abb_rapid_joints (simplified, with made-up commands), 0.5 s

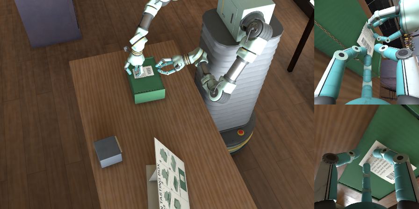R joints 93 -1 -128 56 -89 65 37, 626 -21 102, 14 0 -99, -99 3 -14, 32, tips 0 -24 146, 21 12 146, -21 12 146. L joints 37 22 -85 120 2 -101 -70, 484 5 117, 92 -18 -35, 34 -7 94, 15, tips 0 27 147, 9 -2 144, -10 -3 144. Torso joints 416. Base. Camera 906 1322 1586, -18 -58 -80, -96 29 1
T_ROB_R: MoveAbsJ [93.0,-0.5,-128.4,56.4,-89.2,65.5,37.0], v10, fine, tool0;
T_ROB_R: g_MoveTo 31.9;
T_ROB_R: Set_thumb [0.0,-24.1,146.1];
T_ROB_R: Set_index [20.8,12.0,146.2];
T_ROB_R: Set_middle [-20.6,11.9,146.3];
T_ROB_L: MoveAbsJ [36.7,22.1,-85.3,119.7,1.9,-101.2,-70.3], v10, fine, tool0;
T_ROB_L: g_MoveTo 15.0;
T_ROB_L: Set_thumb [0.0,26.6,146.6];
T_ROB_L: Set_index [8.8,-2.1,144.3];
T_ROB_L: Set_middle [-10.4,-3.0,144.3];
Set_torso [416.5];
Set_base [0.0,0.0,0.0];

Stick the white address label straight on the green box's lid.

T_ROB_R: MoveAbsJ [94.0,0.6,-129.0,61.9,-90.8,63.4,42.2], v50, fine, tool0;
T_ROB_R: g_MoveTo 34.3;
T_ROB_R: Set_thumb [0.0,-24.2,146.1];
T_ROB_R: Set_index [21.0,13.9,148.1];
T_ROB_R: Set_middle [-22.5,12.9,148.1];
T_ROB_L: MoveAbsJ [41.8,45.5,-84.0,135.0,5.0,-92.3,-70.1], v300, fine, tool0;
T_ROB_L: g_MoveTo 120.9;
T_ROB_L: Set_thumb [0.0,71.1,146.9];
T_ROB_L: Set_index [62.6,-36.2,147.1];
T_ROB_L: Set_middle [-62.6,-36.2,146.9];
Set_base [0.1,0.0,0.0];
